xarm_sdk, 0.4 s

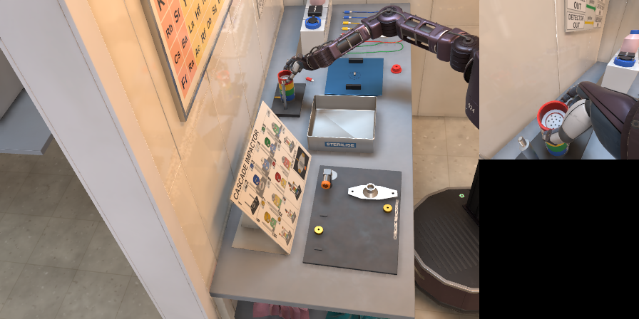R 536 -575 883, 67 -10 -74, -16 -99 -1, 35, tips 12 6 105, 12 70 105, 6 38 52, -9 36 47, -18 35 43. Base. Camera 1004 934 2142, -10 -68 -73, -94 30 -15
arm.set_servo_cartesian([535.7, -574.8, 883.3, -179.2, -42.5, -10.0])
arm.set_gripper_position(370)
arm.move_thumb(12.4, 6.5, 104.6)
arm.move_index(12.4, 70.3, 105.1)
arm.move_middle(5.6, 38.1, 52.4)
arm.move_ring(-8.7, 36.2, 46.9)
arm.move_little(-18.4, 35.5, 43.0)
base.move(0.0, 0.0, 0.0)

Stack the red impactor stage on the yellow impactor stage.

arm.set_servo_cartesian([525.5, -573.3, 896.6, -179.1, -42.5, -11.0])
arm.set_gripper_position(454)
arm.move_thumb(12.2, -1.2, 104.6)
arm.move_index(12.2, 78.5, 105.3)
arm.move_middle(5.6, 37.6, 53.3)
arm.move_ring(-9.0, 35.6, 46.5)
arm.move_little(-18.0, 35.5, 43.0)
